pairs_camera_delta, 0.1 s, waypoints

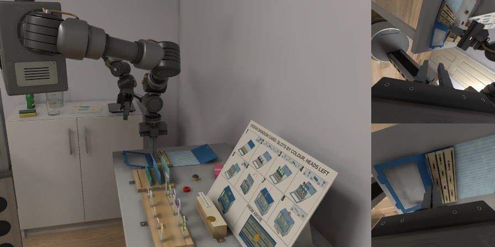R -135 113 1481, -1 95 30, 97 -7 25, 2. L -275 -38 1637, 8 78 -62, 32 -61 -73, 25. Base. Camera 602, 1 -95 -30

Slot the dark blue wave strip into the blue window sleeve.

R: position x=+0 y=+0 z=+0 rotation rx=+0.0 ry=+0.7 rz=+0.3 grip=-2 | L: position x=+0 y=-1 z=+0 rotation rx=+0.1 ry=-0.2 rz=+0.4 | base forward=+0 left=+0 turn_left=+0.0
